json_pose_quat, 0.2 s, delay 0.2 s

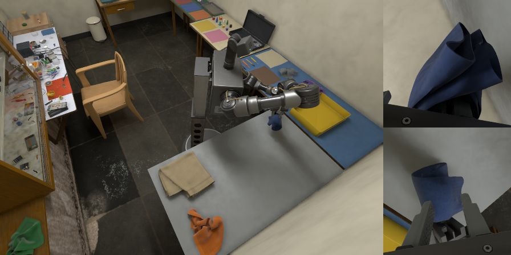R 447 -103 980, 12 -2 -99, -99 11 -12, 38. L 485 -112 900, -11 -98 -14, 58 5 -81, 5. Base. Camera -115 -977 2038, -3 56 -83, 100 7 1
{"right": {"position": [0.447, -0.103, 0.980], "rotation": [0.040, -0.666, 0.744, -0.046], "gripper": 0.038}, "left": {"position": [0.485, -0.112, 0.900], "rotation": [0.161, 0.266, 0.706, -0.636], "gripper": 0.005}, "base": [0.000, 0.000, 0.000]}

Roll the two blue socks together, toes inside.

{"right": {"position": [0.450, -0.104, 0.980], "rotation": [0.039, -0.666, 0.744, -0.042], "gripper": 0.078}, "left": {"rotation": [0.150, 0.257, 0.710, -0.639]}}
